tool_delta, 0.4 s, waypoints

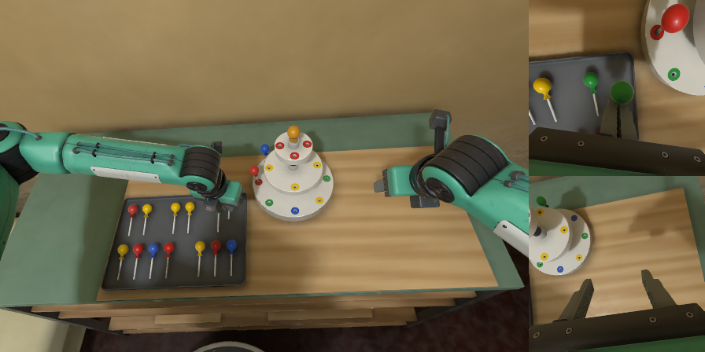R 232 521 309, -1 90 44, 100 0 2, 70. L -139 681 361, 8 99 11, 96 -5 -26, 2. Base. Camera 763, -6 83 55, 100 7 0

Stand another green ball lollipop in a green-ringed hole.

R500500500 L513541496491542520498 B500500500
